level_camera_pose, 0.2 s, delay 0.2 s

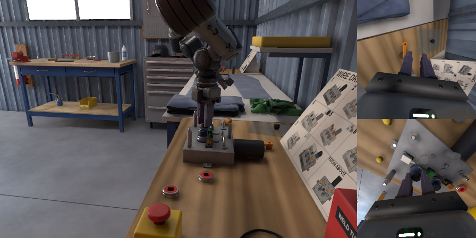R 90 273 804, 0 100 0, 56 0 -83, 25. L 179 202 1033, 61 79 -10, 67 -58 -46, 24. Base. Camera 359, 0 31 95, 100 0 0
R522568451500600500556500417025 L545550508561579490567442454024 B500500500

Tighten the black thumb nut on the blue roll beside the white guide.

R523568451500600500489500401000
